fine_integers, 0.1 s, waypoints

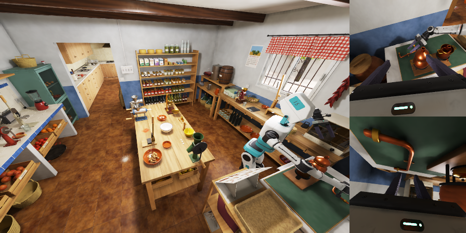R 637 26 89, 10 84 -53, -99 12 0, 44. L 384 170 399, 68 -34 -65, -44 -90 0, 128. Base. Camera 174 -1532 1172, -67 50 -55, 59 81 1
63682,2580,8854,-14910,16825,8277,4380,38398,17028,39944,26171,-6104,12121,12800,0,0,0

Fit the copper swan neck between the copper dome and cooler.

63681,2475,7461,-14928,16821,8264,4380,38395,17021,39947,26204,-5961,12141,12800,-25,4,1
